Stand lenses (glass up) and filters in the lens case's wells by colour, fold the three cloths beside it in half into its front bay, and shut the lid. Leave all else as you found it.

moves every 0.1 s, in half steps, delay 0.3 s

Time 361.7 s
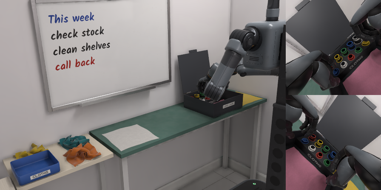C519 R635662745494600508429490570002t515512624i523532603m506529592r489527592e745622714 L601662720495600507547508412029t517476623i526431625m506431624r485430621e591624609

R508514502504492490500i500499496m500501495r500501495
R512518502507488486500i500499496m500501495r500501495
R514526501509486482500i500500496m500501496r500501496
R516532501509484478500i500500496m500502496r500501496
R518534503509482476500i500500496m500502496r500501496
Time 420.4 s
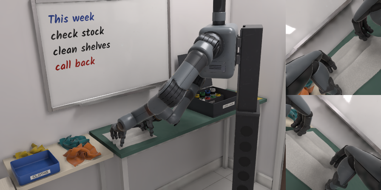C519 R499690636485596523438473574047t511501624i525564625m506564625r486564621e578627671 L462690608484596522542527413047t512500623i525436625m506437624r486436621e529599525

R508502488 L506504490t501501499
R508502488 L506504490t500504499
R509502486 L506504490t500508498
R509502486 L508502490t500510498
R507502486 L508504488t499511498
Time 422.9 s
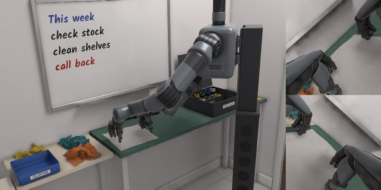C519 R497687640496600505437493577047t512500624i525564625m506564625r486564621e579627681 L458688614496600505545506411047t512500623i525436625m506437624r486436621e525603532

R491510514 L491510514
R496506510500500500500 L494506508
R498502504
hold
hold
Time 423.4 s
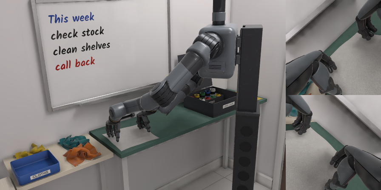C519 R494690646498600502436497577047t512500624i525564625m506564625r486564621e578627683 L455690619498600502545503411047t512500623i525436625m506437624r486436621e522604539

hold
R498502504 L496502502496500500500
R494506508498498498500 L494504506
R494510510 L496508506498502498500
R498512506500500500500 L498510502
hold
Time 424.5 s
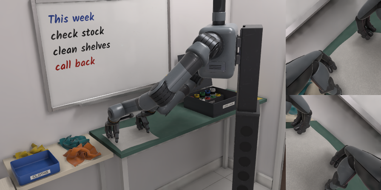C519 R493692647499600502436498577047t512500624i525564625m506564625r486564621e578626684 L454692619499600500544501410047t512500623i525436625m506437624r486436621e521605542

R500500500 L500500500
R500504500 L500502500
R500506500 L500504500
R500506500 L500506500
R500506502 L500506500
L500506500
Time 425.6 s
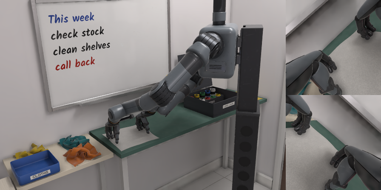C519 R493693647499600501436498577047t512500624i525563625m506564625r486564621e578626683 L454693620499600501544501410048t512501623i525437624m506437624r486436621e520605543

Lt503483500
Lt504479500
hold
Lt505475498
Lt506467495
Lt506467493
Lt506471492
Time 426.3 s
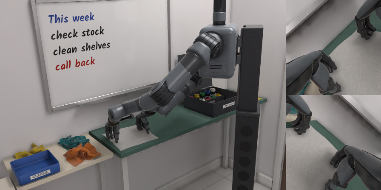C519 R493693647498600502436498577047t511501624i525564625m506564625r486564621e577626683 L454693619499600500544500410036t514488624i525435625m506437624r486436621e520605543

L500508500t500503501
Lt497518505
Lt496522506
Lt497515503
L500508498498500500500t498511502
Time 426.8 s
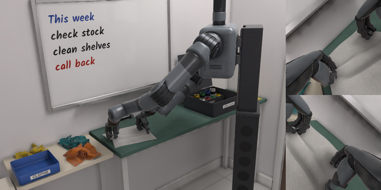C519 R493693647499600501436498577047t511500624i525563625m506564625r486564621e578626683 L454694620499600501544501410006t519459619i525437624m506437624r486436621e520605543

Lt497517502
Lt497519501
Lt496521500
Lt497520499
Rt502508500 Lt498515499
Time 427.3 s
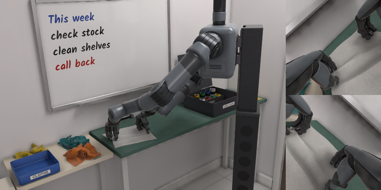C519 R493693647499600501436498577047t511500624i525563625m506564625r486564621e578626683 L453693620498600501544501410025t516477623i525436624m506437624r486436621e520605543

Rt504520500 Lt499507500
Rt504520500 Lt500500501
R500508502
Lt500499501
R498508506
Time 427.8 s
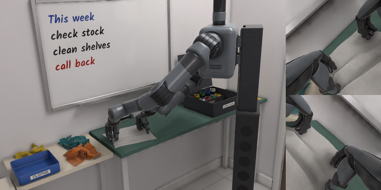C519 R493693646499600501436498577040t513508624i525564625m506564625r486564621e578626683 L454693620498600500544501410039t514491623i525435625m506437624r486436621e520605543

hold
hold
hold
hold
hold
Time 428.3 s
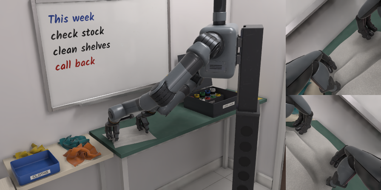C519 R493693646499600501436499577036t514512624i525564625m506564625r486564621e578626683 L454693620499600500544500410037t514489624i525435625m506437624r486436621e520605543

R498506506 L500508498
hold
R498504504 L502506498t500502500
R498504504
L500504498
hold
hold
Rt502512500
Rt503519500 Lt500502501
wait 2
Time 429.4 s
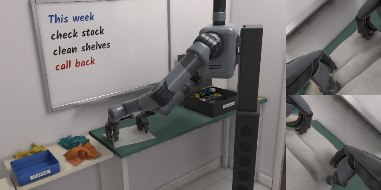C519 R493693646499600501436498577031t514516624i525564625m506564625r486564621e578626683 L454693620499600500544501410037t514489624i525436625m506437624r486436621e520605543

L500506498
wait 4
R498506506 Lt502490499
Lt504477499
hold
hold
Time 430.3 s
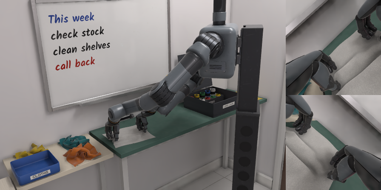C519 R493692646499600501436498577022t516526625i525564625m506564625r486564621e578626683 L454693620499600500544501410036t514488625i525436625m506437624r486436621e520605543

hold
hold
hold
R498506506 L500508506
hold
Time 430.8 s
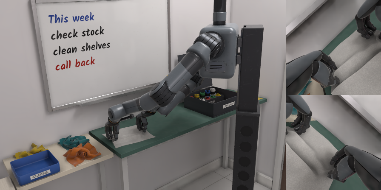C519 R493693646499600501436498577019t516528625i525564625m506564625r486564621e578626683 L454693619499600499544500410023t516475625i525436625m506437624r486436621e521605542

Lt502490499
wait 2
L500508504
Ri500497500m500497500r500498500 Lt501489498i500503500m500502500r500503500
Ri500495500m500495500r500496500 L500506504i500505500m500504500r500505500
R498504504i500495500m500495500 L498504506
Ri499495500m500494500r500496500 L498502504i500505500m500504500r500505500
Ri499495500m500494500r500496500 Li500505500m500504501r500505500
Ri499494500m500494500r500496500 Li500505500m500504500r500505500
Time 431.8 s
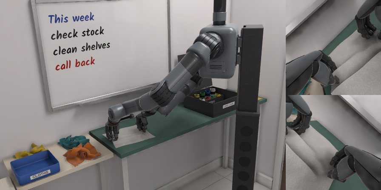C519 R493692646499600501436498577016t516529625i525560625m506561625r486561621e578626683 L454693619499600499544500410016t515471625i525439625m506439624r486439621e520605542

Ri499494499m500494499r500496500 Lt501497499i499506500m500505500r500505500
Ri499494499m500494499r500496500 L500502500i499506500m500506500r500505500
Ri500495499m500494499r500496500 L500504500i499506500m500505500r500505500
Ri500496500m500495500r500496500 Li499506499m500506500r500505500
Rt501511497i500497499m500498499r501494500 Lt500497499i500504499m500502499r500504500
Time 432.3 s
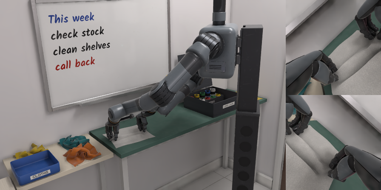C519 R493693647499600501436498577006t517531624i524552625m506553625r487555621e578626683 L454693619499600500544501410004t516466624i524446625m506445625r487446621e521605542

R500504502t502526491i499489495m500494496 L500506500t502483495i499510496m500505497
Rt505538484i499482491m500490494 Lt503471488i499517493m500508495
Rt505539481i498480490m500489494 L500504498t505462481i498522489m500511494
hold
Rt506537481i498478489m500487493 Li498522488m500511494
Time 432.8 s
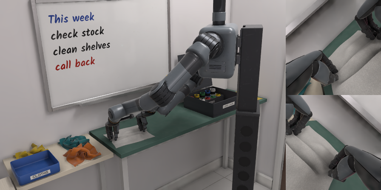C519 R493692647498600501436498577001t516533624i524550624m506551625r487549621e578626683 L454693620499600500544501410000t517465624i524450625m506449624r487452621e521605543

R500504504
hold
L498502498
Rt507534483i498478489
hold
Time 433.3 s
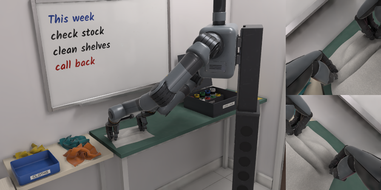C519 R493692646498600501436498577000t515539622i524550625m506552626r487548621e578626683 L454693620499600500544501410000t516463623i524450625m506450624r487452621e521605543

hold
Rm500485492
Rt507534482i498477488
R500502504 L498500500
R500498504 L498498500
R500494504 L498492500
R500490504i498478489 L498488500m500511494
R502486502t507530484i499483491 L500484500
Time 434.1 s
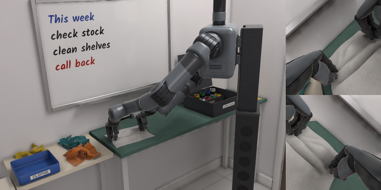C519 R493692647498600501436498577000t514539622i524549625m506553626r487548621e578626683 L454693620499600500544501410000t516462623i524450625m506450624r487452621e521605542

R502482500 L502480500
R500478500t508529484m500483491 L502476500
R500476500i499484491 L500474502
R500474500 L500474500
R500474500t509527486 L500476502
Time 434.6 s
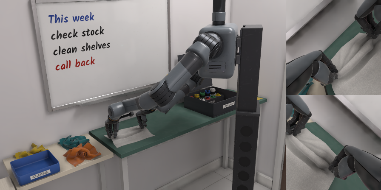C519 R493688647499600502436498577000t513545621i523543622m506554627r487548621e578626685 L454688619499600500544501410000t516462623i524450625m506449624r487452621e521604540

R500486500t508525486m500481489 L500486500
hold
hold
hold
hold
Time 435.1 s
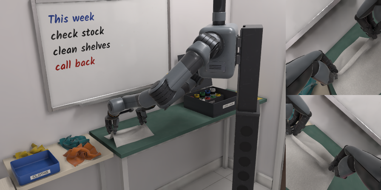C519 R493683647499600502436498577000t513549619i523542622m506555629r487548621e578626685 L454684619499600500544501410000t516462623i524450625m506449624r487452621e520602538

hold
R498496500 L502494502500498500500
R498490498498500498500 L502486502
R498482498 L502478500
R500476500 L500474500
R500470502 L500468500
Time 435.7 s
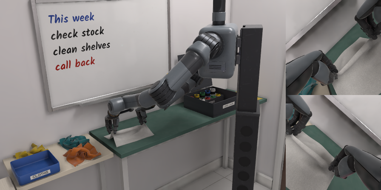C519 R493682647499600501436499577000t513549619i523542622m506555629r487548621e578626685 L454682620499600500545501411000t516462623i524450625m506449624r487452621e521602537

R502464500e496496510 L500462500
R500462500 L502462500500500498500
R500462500 L500462500
R500460500 L500460500
R500460500 L500460500
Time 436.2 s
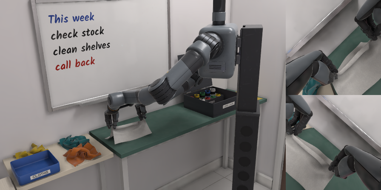C519 R493673647499600501436499577000t513549619i523542622m506555629r487548621e577626687 L454674620499600500545500411000t516462623i524450625m506449624r487452621e520598534

R502462500 L500462500
R502462500 L500462500
R500466500 L502466500
R500472500 L502472500
R500480500 L500480500
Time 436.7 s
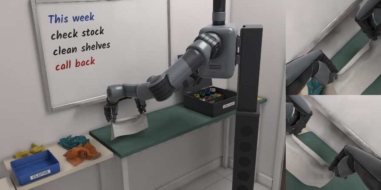C519 R493663647499600501436499577000t513549619i523542622m506555629r487548621e576625687 L454663620499600500545500411000t516462623i524450625m506449624r487452621e519594531

R500486500 L500484500
R500492500
hold
hold
hold
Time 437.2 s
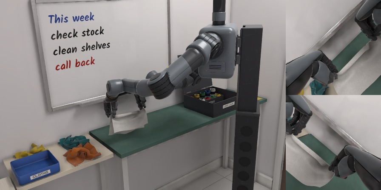C519 R493658647499600501436499577000t513549619i523542622m506555629r487548621e575625687 L454658620499600500545500411000t516462623i524450625m506449624r487452621e519592530

hold
hold
hold
hold
hold
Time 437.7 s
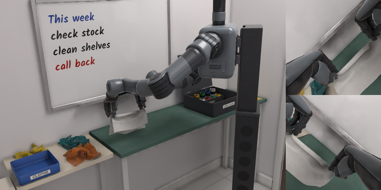C519 R493658647499600501436499577000t513549619i523542622m506555629r487548621e575625687 L454658620500600500545500411000t516462623i524450625m506449624r487452621e519592530

hold
hold
hold
hold
hold
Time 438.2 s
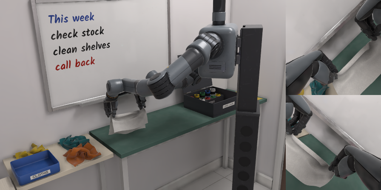C519 R493658647499600501436499577000t513549619i523542622m506555629r487548621e575625687 L454658620500600500545500411000t516462623i524450625m506449624r487452621e519592530

hold
hold
hold
hold
hold
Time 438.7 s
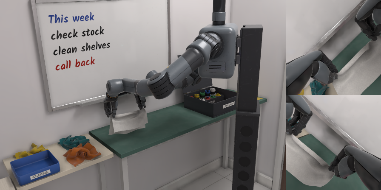C519 R493658647499600501436499577000t513549619i523542622m506555629r487548621e575625687 L454658620500600500545500411000t516462623i524450625m506449624r487452621e519592530

hold
hold
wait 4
R502492504498498500500e498496510 L504492502498500500500
R506484506 L510484504498498500500
R510476510500496500500 L516474505500494500500
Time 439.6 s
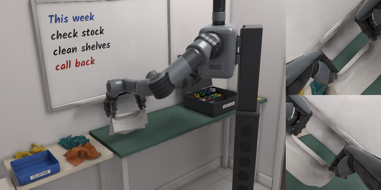C519 R493658647499600501436499577000t513549619i523542622m506555629r487548621e575625687 L454658620500600500545500411000t516462623i524450625m506449624r487452621e519592530

R515470515500492500500 L524468505500492500500
R519460521500490500500 L528460505500492500500
R521454523500488500500 L534454509500490500500
R521452527500486500500 L536452511500486500500
R523456531500486500500 L540456513500484498500
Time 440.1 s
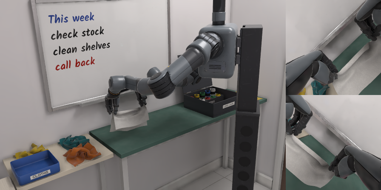C519 R495652649499600500432500573000t513549619i523542622m506555629r487548621e577624692 L458652621499600499549500413000t516462623i524450625m506449624r487452621e521590527

R525462535500484498500e518492545 L543462516498484498500
R527470539500482498500 L543468518498482500500
R524474543500482500500 L545476522500482500500i498523489e504508502
R523480541500480500500 L547482522500482498500
R523488541500480500500 L547488522500482498500
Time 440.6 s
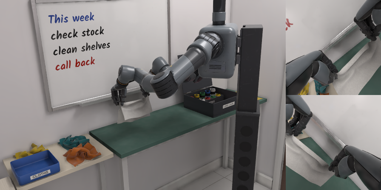C519 R502639658500600500421500562000t512549619i523542622m506556629r487548621e582623703 L470639625499600499562500422000t516462623i524450625m506449624r487452621e523591524

R521492541500482500500 L545492522500480500500t506464482m500512494
R520494543500482498500 L545494524500480500500
R521494541500480498500 L545494524500482500500
R521494541500480500500 L545494524498482500500i498523488
R521494541500482500500 L547496526498480500500t506464481
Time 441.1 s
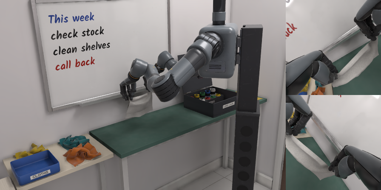C519 R508636668500600500412500548000t512549619i523542622m506556629r487548621e594620715 L481636630500600499574500433000t516462623i524451624m506450625r487452621e524596528

R519494539500482500500e545472542 L545494526500480500500
R519494539500482500500e545470540 L545494526500482498500
R517494533500484500500 L539494521500484500500
R513496526500486500500 L533496519500486500500
R509496520500490500500 L526498513500490500500
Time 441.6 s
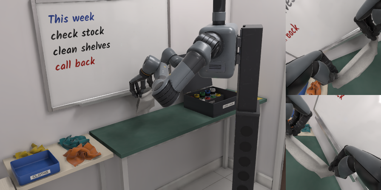C519 R513634679500600500405500532000t513549619i523542622m506556629r487548621e606613725 L493635637500600499585500447000t516462623i524451624m506449625r487452621e524604536

R506496512500492502500 L518498509500494500500
R504500506 L508498504
hold
R500500500
hold
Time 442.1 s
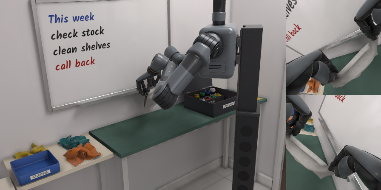C519 R516633685499600500402500521000t513549619i523542622m506556629r487548621e613609729 L500634641500600500590500456000t516462623i524451624m506449625r487452621e524608542

L500500500
L500500500500498500500
B500500501
B500500509
B500500523
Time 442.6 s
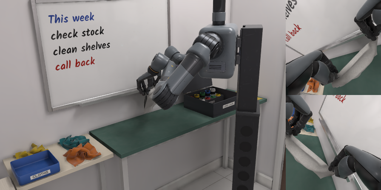C519 R516633685499600500402500521000t513549619i523542622m506556629r487548621e613609729 L500634641500600500590500456000t516462623i524451624m506449625r487452621e524608542

L500500498 B500500540
R498500496 B500500553
B500500563
L500500496 B500500569
R500498498 B500500572
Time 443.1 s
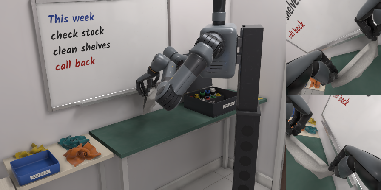C519 R509634675499600499401499511000t513549619i523541621m506556629r487548621e602609729 L498634630500600499594500466000t516462623i524451624m506449625r487452621e532608534

R500498500502498500500 B500500573
B500500570
R500500500500500500500 B500500563
B500500552
B500500540
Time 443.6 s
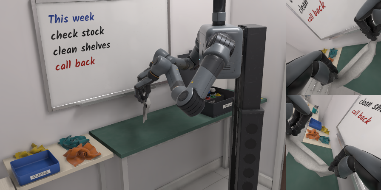C519 R498633650499600500401500487000t513549619i523541621m506556629r487548621e572609723 L498634603500600499599500489000t516462623i524451624m506449625r487452621e556608516

R502500504 B500500525
L500500504 B499500510
R500500504 B494500500
B483500498
B470500499
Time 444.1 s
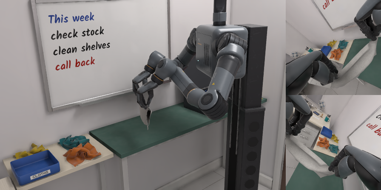C519 R494633632500600500404500472000t513549619i523541621m506556629r487548621e558609717 L502634586500600500600500505000t516462623i524451624m506449625r487452621e569608510

B459500500
B450500500
B443500500
B438500500
B435500500
